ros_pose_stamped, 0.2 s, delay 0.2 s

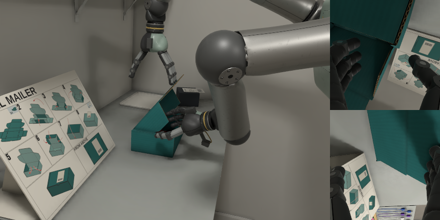R 643 -10 1108, 1 0 -100, -100 0 -1, 126, tips 0 -75 145, 23 74 147, 0 74 147, -23 74 147. L 566 52 957, 88 -28 -39, 18 95 -26, 76, tips 0 48 145, 23 -46 147, 0 -45 147, -23 -47 147. Base. Camera 357 907 1325, 23 -91 -33, -96 -27 7
right_pose: {position: {x: 0.6433, y: -0.0104, z: 1.1083}, orientation: {x: -0.708, y: 0.706, z: -0.002, w: 0.002}}
right_gripper: {position: 0.1261}
right_thumb: {thumb_x: 0.0000, thumb_y: -0.0755, thumb_z: 0.1449}
right_index: {index_x: 0.0230, index_y: 0.0741, index_z: 0.1466}
right_middle: {middle_x: 0.0000, middle_y: 0.0743, middle_z: 0.1466}
right_ring: {ring_x: -0.0230, ring_y: 0.0742, ring_z: 0.1468}
left_pose: {position: {x: 0.5661, y: 0.0519, z: 0.9569}, orientation: {x: 0.007, y: 0.832, z: -0.163, w: 0.530}}
left_gripper: {position: 0.0755}
left_thumb: {thumb_x: 0.0000, thumb_y: 0.0478, thumb_z: 0.1451}
left_index: {index_x: 0.0230, index_y: -0.0455, index_z: 0.1466}
left_middle: {middle_x: 0.0000, middle_y: -0.0454, middle_z: 0.1469}
left_ring: {ring_x: -0.0230, ring_y: -0.0473, ring_z: 0.1468}
base: {forward: 0.0000, left: 0.0000, turn_left: 0.000}

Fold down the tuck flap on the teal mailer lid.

right_pose: {position: {x: 0.6432, y: -0.0105, z: 1.1082}, orientation: {x: -0.708, y: 0.706, z: -0.002, w: 0.001}}
right_thumb: {thumb_x: 0.0000, thumb_y: -0.0755, thumb_z: 0.1450}
right_middle: {middle_x: 0.0000, middle_y: 0.0742, middle_z: 0.1466}
right_ring: {ring_x: -0.0230, ring_y: 0.0741, ring_z: 0.1468}
left_pose: {position: {x: 0.5566, y: 0.0568, z: 0.9611}, orientation: {x: 0.007, y: 0.832, z: -0.163, w: 0.530}}
left_gripper: {position: 0.0787}
left_thumb: {thumb_x: 0.0000, thumb_y: 0.0492, thumb_z: 0.1451}
left_index: {index_x: 0.0230, index_y: -0.0472, index_z: 0.1464}
left_middle: {middle_x: 0.0000, middle_y: -0.0472, middle_z: 0.1468}
left_ring: {ring_x: -0.0230, ring_y: -0.0479, ring_z: 0.1468}
base: {forward: 0.0000, left: 0.0001, turn_left: 0.000}
